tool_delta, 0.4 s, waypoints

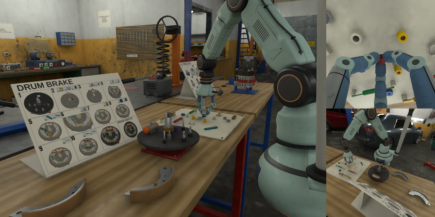R 209 316 1127, 0 100 1, -99 0 -16, 7, tips 0 -10 146, 11 6 146, -10 6 146. Base. Camera 355, 0 25 97, 100 1 0

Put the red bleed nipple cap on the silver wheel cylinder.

R509512474500500500493t500512493i484491490m515491490 B500500500
